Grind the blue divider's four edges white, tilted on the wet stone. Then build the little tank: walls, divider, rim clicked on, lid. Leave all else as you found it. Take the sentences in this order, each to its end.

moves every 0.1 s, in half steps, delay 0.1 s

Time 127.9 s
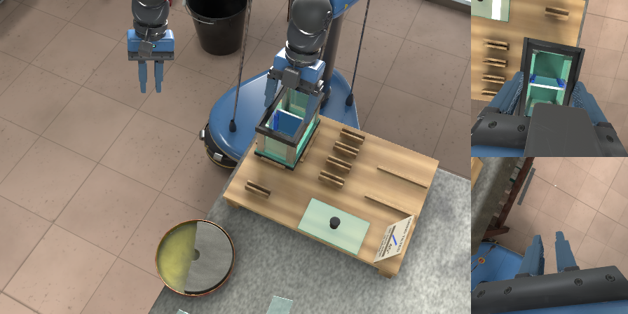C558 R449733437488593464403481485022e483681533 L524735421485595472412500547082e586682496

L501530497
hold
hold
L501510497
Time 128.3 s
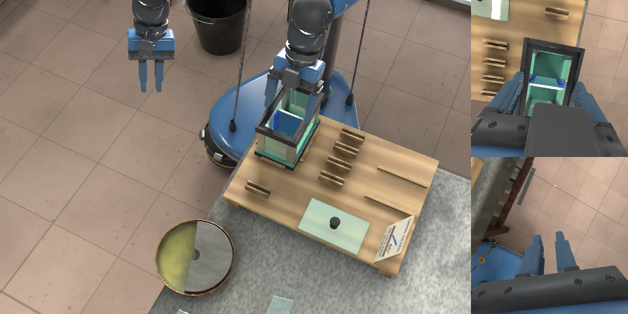C558 R449733437488593464403481485022e483682533 L524735421485595472412500547082e586682496

L498496501
L483490517
L465490534500500500500
L468504535
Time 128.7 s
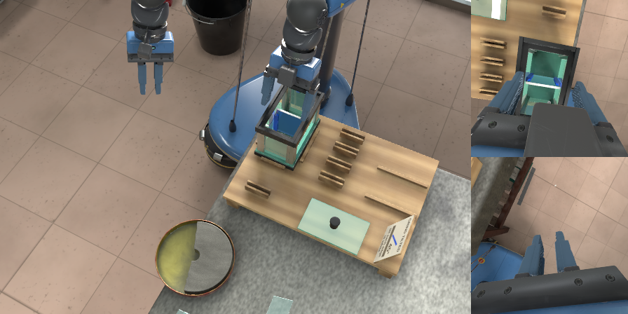C558 R449734436488593465403482485022e483682532 L520734424486595473412500547082e587682496

L478518523
L487522511
L491522505
L496514501
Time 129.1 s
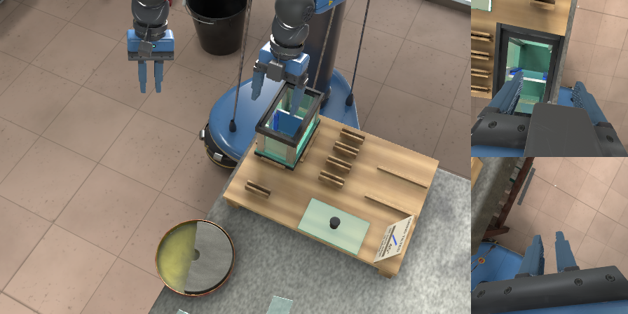C558 R449734437488593465403482485022e483682533 L517739428486595473412500547082e587682495

hold
hold
hold
hold
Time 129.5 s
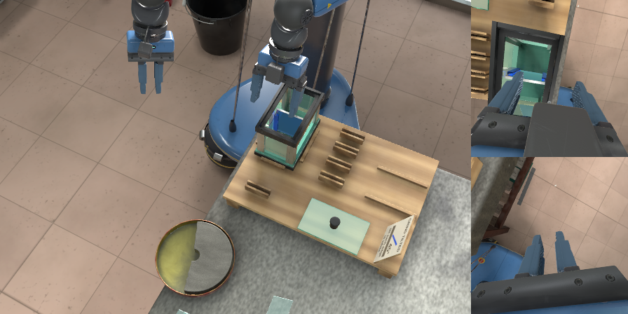C558 R449734436488593465403482485022e483682533 L517739428486595473412500547082e587682495

L501500502500500500460
L500500500500500500460
L500500500500500500460
hold
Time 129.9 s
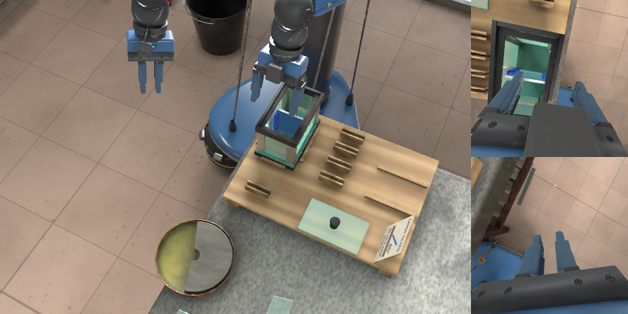C558 R449734436488593465403482485022e483682533 L517739428486595473412500547079e587682495

L500500500500500500460
L500498500500500500460
L500498500501500502460
L500500500500500500460
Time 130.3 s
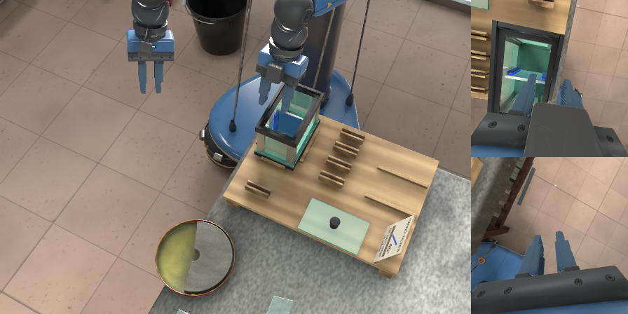C558 R449734436488593465403482485022e483682533 L517739428485595473412499547035e587682495

L500500500500500500460
L500500500500500500472
L500500500
hold
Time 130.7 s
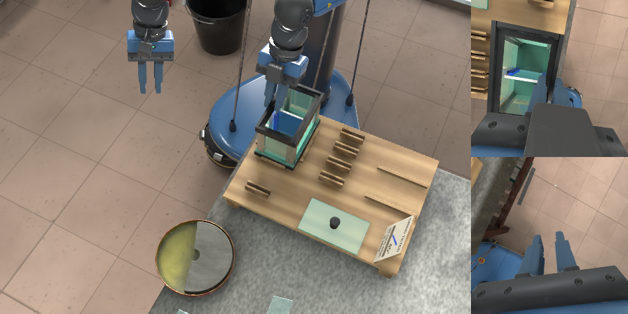C558 R449734436488593465403482485022e483682533 L517739428485595473412500547014e587682495

hold
hold
L500498500
L500496500
hold
hold
L500500500
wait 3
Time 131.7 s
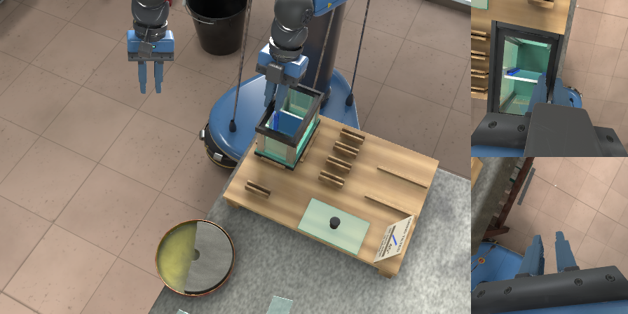C558 R449734436488593465403482485022e483682533 L517739428485595473412500547014e587682495

L500500500500500500528
hold
hold
hold
hold
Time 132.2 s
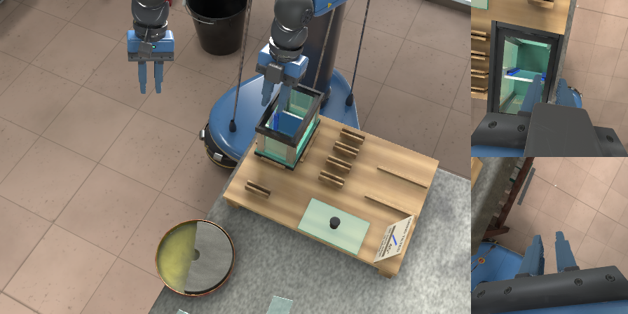C558 R449734436488593465403482485022e483682533 L517739428485595473412500547041e587682495

hold
L501492504
L505472507
L512458498500498500500
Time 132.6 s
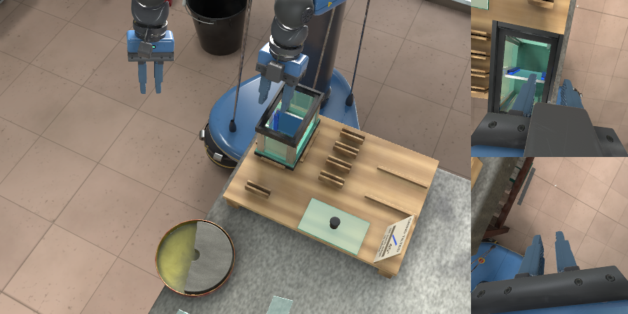C558 R449734436488593465403482485022e483682533 L517736428485595473412500547042e587682496

L524456472498490501500
L535466445498484501500
L542480423498478501500
L545492412498476501500
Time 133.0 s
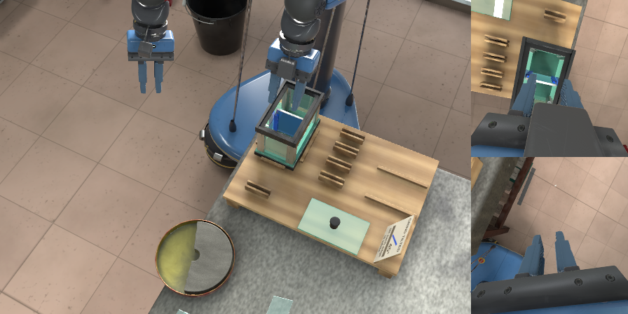C558 R449734437488593465403482485022e483682533 L524729418488595471407499537042e584682494

L544504410497476499500
L545512412497476499500
L544520414496476499500
L544528414496476499500
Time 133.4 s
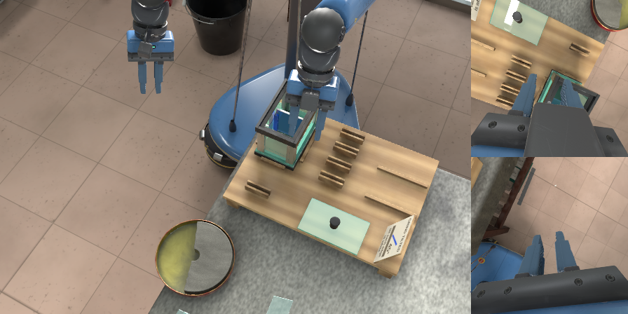C558 R449734436488593465403482485022e483682533 L534731398493594467402500520042e578682486

L542534417498478501500
L541542419498478501500
L539548424496478499500
L533552433496482499500
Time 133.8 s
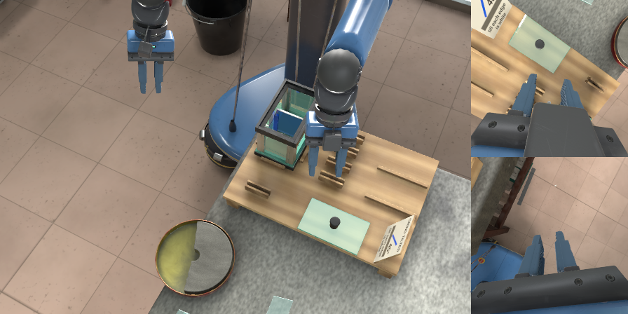C558 R449734436488593465403482485022e483682533 L543740380499594465400500503042e574681475

L525552444498486501500
L516548460500492500500
L506540476
L500528489
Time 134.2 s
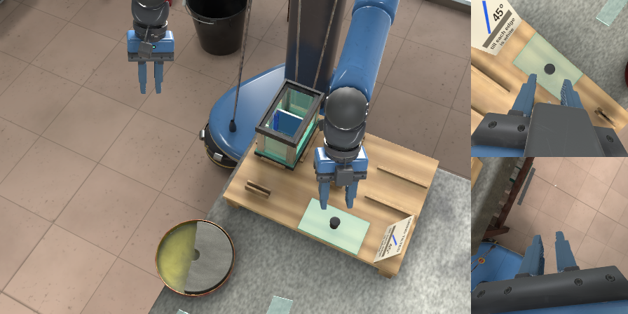C558 R449734436488593465403482485022e483682533 L547751371501594465400499496042e572679465

hold
hold
hold
hold
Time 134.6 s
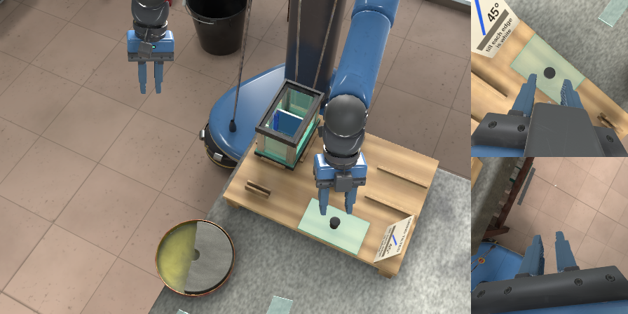C558 R449734436488593465403482485022e483682533 L547752370501594465400499496042e571678465

L500514494498498501500
L502526489
L502530487
L500528487
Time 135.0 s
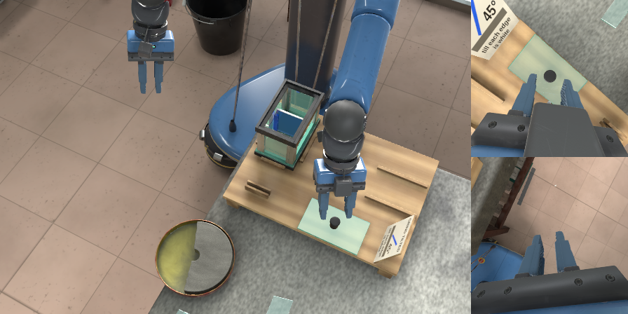C558 R449734436488593465403482485022e483682533 L547757368501593464400499495042e571677462

L501524491
L501518491
L501510496
hold
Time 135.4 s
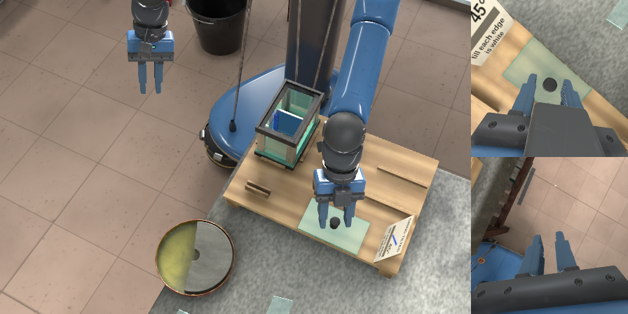C558 R449734436488593465403482485022e483682533 L547761367501593464400499495042e570676458

hold
L498498501499500498460
L498500501499500498460
L500500500500500500460
L502500499500500500461
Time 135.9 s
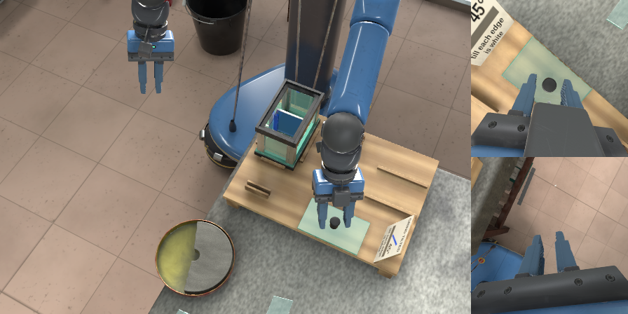C558 R449734436488593465403482485022e483682533 L547761367502593464400500495032e570676458

hold
hold
hold
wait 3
L499480504500506500500
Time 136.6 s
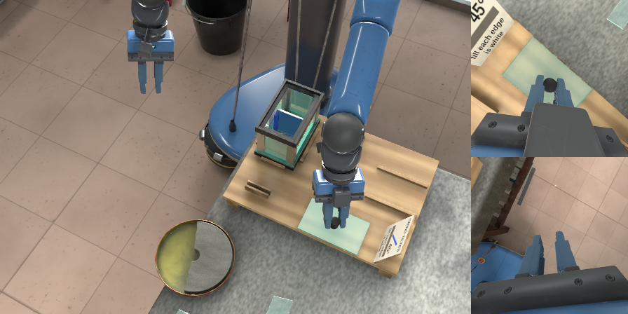C558 R449734436488593465403482485022e483682533 L547761367501593464400500496020e570676458

L496462508500512500500
L492450513500522500500
L490444520500532500500
L489442523500534500500
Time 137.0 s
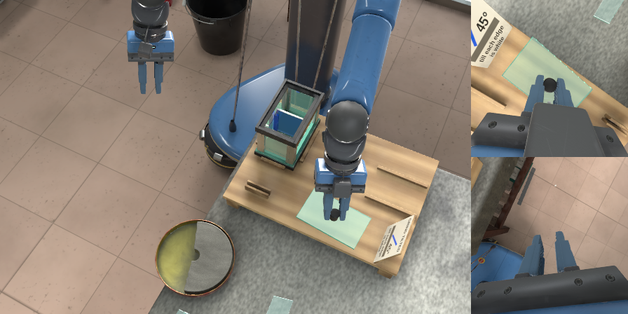C558 R449734436488593465403482485022e483682533 L546750370494593464401500515020e572678465

L489444523500534500500
L488444521500536500500
L489448523500536500500
L489452527500536500500
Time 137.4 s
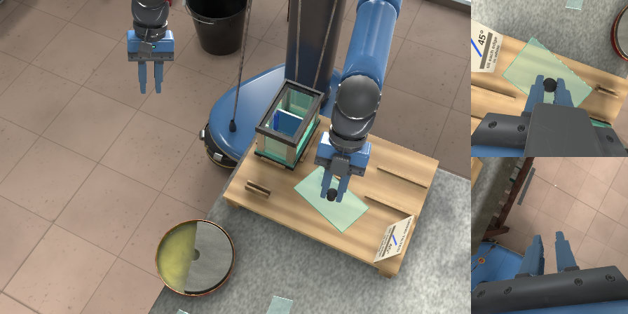C558 R449734436488593465403482485022e483682533 L543739375486593467408500538020e574680471

L487458530500536500500
L486464537500534500500
L483474542502534499500
L481482547502536499500
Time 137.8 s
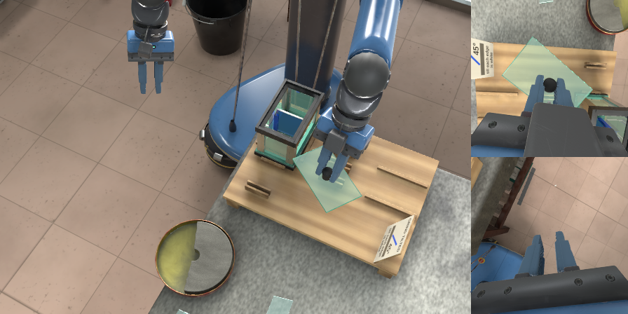C558 R449734436488593465403482485022e483682533 L540731383478593472421500561020e576681476

L480490552500536500500
L479496554500536500500
L479498559500536500500
L479498561500536500500
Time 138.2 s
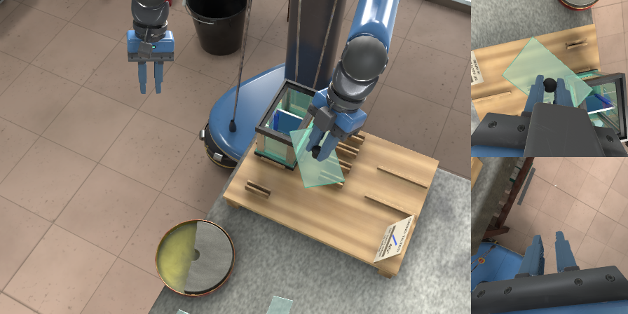C558 R449734436488593465403482485022e483682533 L535730396471593480444500583020e578682483

L480500558500534500500
L480500558500534500500
L479500561502536499500
L479498559503536501500
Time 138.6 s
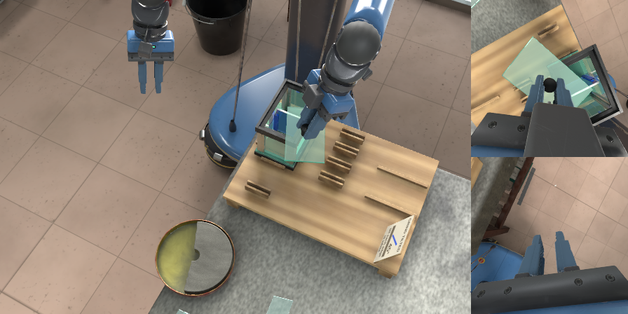C558 R449734436488593465403482485022e483682533 L531730408467594487465500594020e580682489

L479498559501536502500
L482500555500534500500
L484500555502530499500
L488498538500522500500
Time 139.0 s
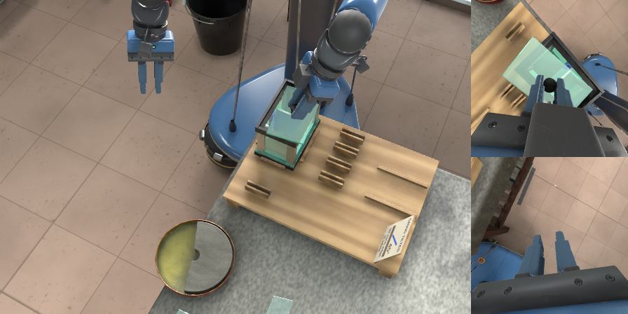C558 R449734436488593465403482485022e483682533 L527730420465594497490500600020e582682494

L492500524500514500500
L496500512
L499498503500502500500
hold
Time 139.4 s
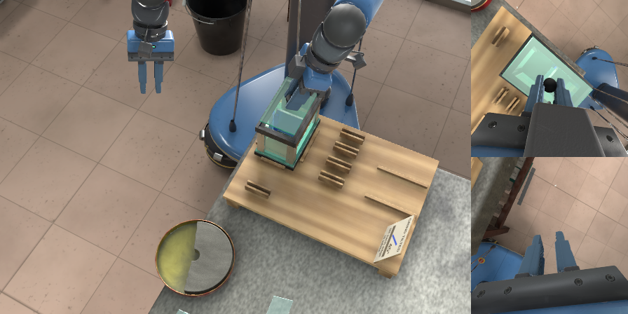C558 R449734436488593465403482485022e483682533 L526730424465594499497500600020e583682495

hold
L502504499501500502500
L503510497501500504500
L501514497
L499514498
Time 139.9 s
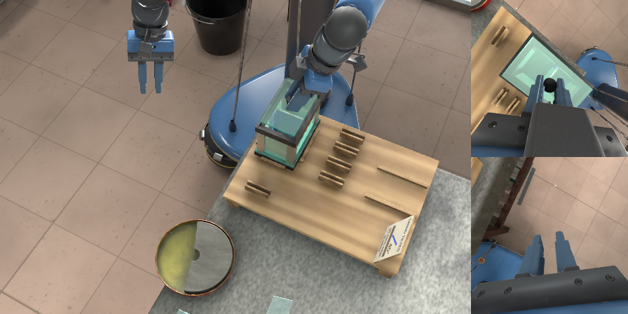C558 R449734436488593465403482485022e483682533 L526732423463593500497499600020e583682495

L500512500
L501510502
L501508502
L500508500
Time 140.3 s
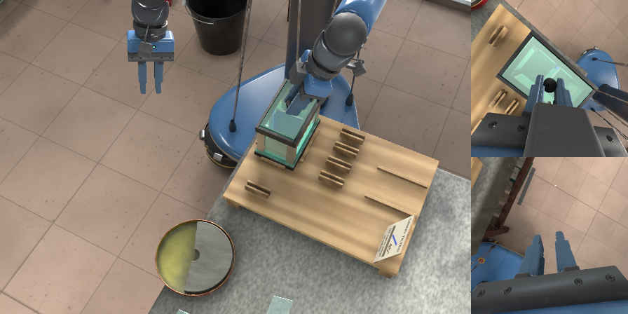C558 R449734436488593465403482485022e483682533 L526734423463593500497499600020e583682495

L500506500
L502506499
hold
hold
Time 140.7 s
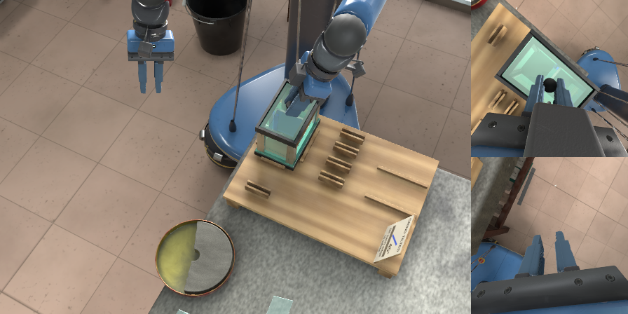C558 R449734437488593465403482485022e483682533 L526735423463593499497500600020e583682495

L499500498500500500500
hold
hold
hold
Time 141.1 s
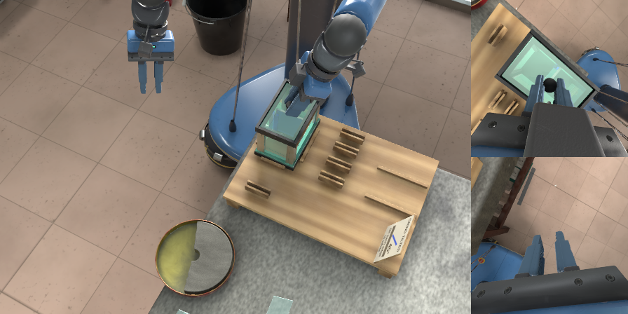C558 R449734437488593465403482485022e483682533 L526735423463593499497500600020e583682495

L500498500
hold
L500500500
hold
L500500500500500500526
hold
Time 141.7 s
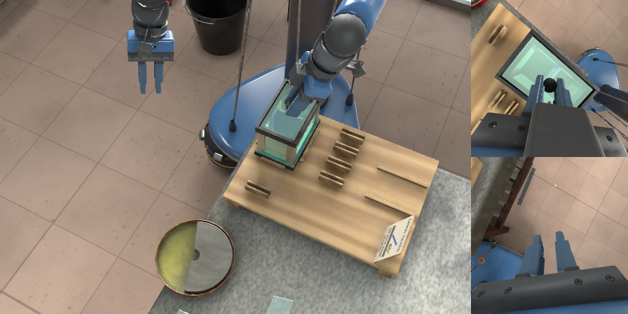C558 R449734436488593465403482485022e483682533 L526735423463593499497500600020e583682495

hold
hold
hold
hold
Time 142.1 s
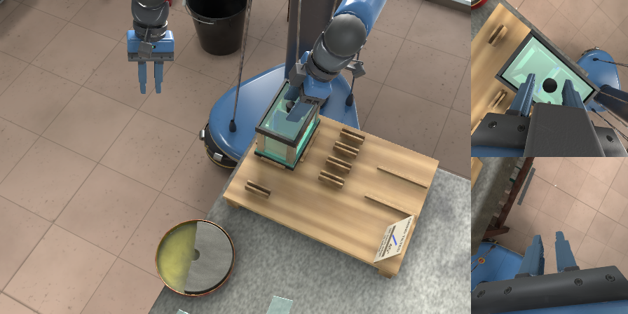C558 R449734436488593465403482485022e483682533 L526735423463593499497500600046e583682495

L503496501
L507486502
L511474500
L517460500
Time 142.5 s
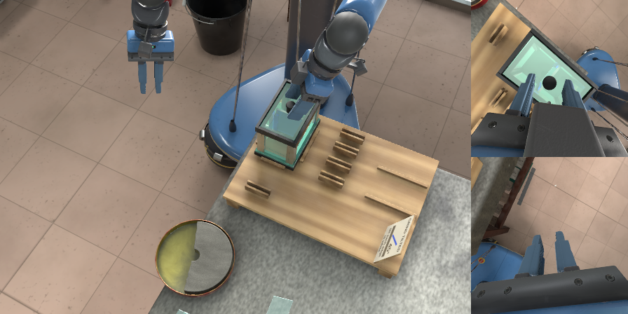C558 R449734436488593465403482485022e483682533 L527732423463593499497500600046e583682496

L522450507
L527450522
L533454537
L536460547
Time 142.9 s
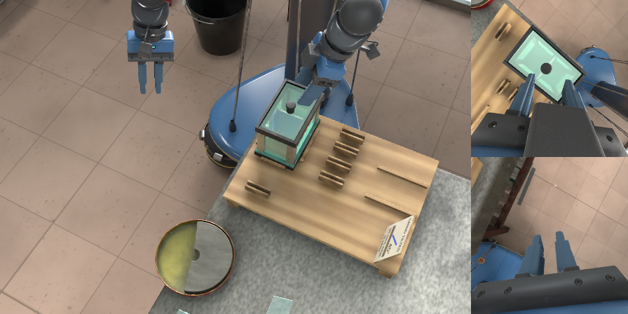C558 R449734436488593465403482485022e483682533 L534720429463593499497500600046e585681501

L533466545
L523476534
L514486521
hold
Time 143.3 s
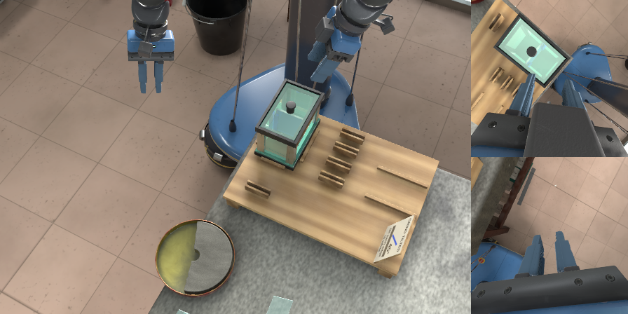C558 R449734437488593465403482485022e483682533 L539716435463593499497500600046e587680509

L500498500
hold
L500500500
hold
hold
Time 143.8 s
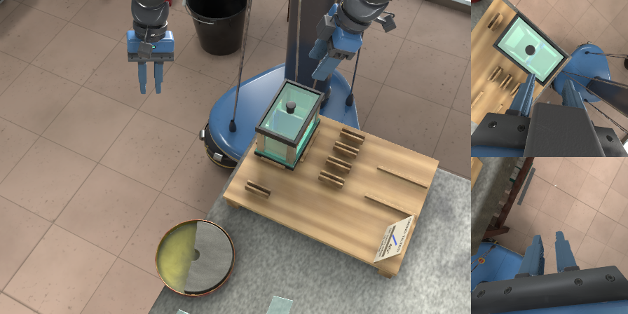C558 R449734436488593465403482485022e483682533 L539716435463593499497500600046e587680509

hold
hold
hold
hold
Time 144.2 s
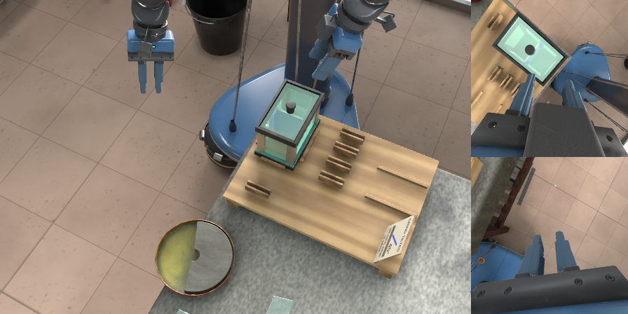C558 R449734436488593465403482485022e483682533 L539716435463593499497500600046e587680509

hold
hold
hold
hold
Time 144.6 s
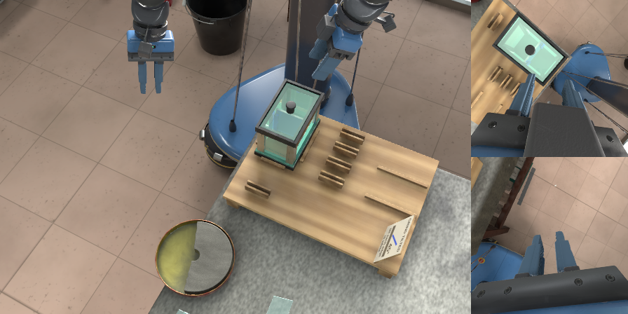C558 R449734436488593465403482485022e483682533 L539716435463593499497500600046e587680509

done
